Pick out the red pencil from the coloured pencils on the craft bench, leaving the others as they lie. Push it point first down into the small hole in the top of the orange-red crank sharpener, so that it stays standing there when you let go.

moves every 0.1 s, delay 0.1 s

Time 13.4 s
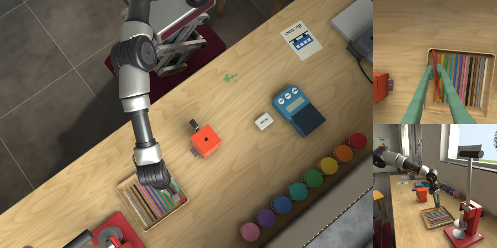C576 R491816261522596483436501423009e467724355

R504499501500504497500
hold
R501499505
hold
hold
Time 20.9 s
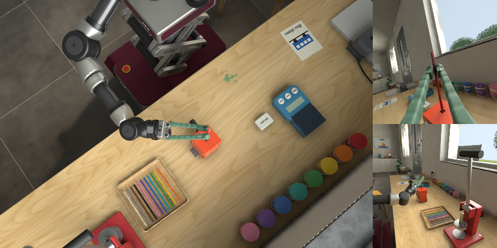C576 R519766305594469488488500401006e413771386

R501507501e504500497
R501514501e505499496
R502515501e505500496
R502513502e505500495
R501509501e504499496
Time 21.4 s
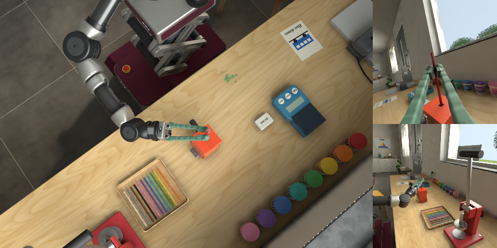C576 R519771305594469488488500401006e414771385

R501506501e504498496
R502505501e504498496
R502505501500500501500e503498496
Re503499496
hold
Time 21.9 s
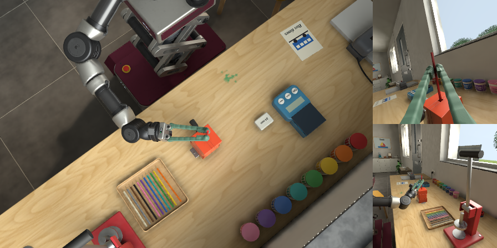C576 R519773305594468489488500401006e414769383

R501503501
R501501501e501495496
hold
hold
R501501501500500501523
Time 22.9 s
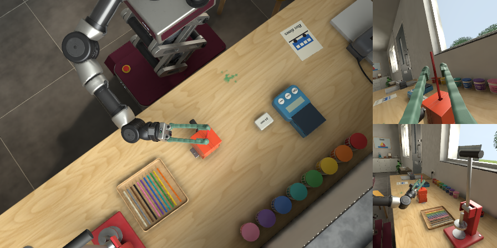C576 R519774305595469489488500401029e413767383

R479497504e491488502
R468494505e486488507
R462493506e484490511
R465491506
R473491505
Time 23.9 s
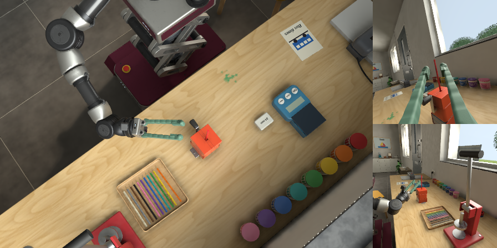C576 R498770308595470489488500401029e402759389

hold
hold
hold
hold
hold
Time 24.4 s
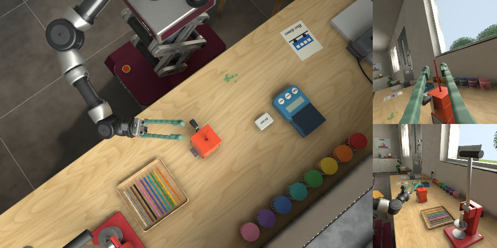C576 R498770308595469489488500401029e402759389

done
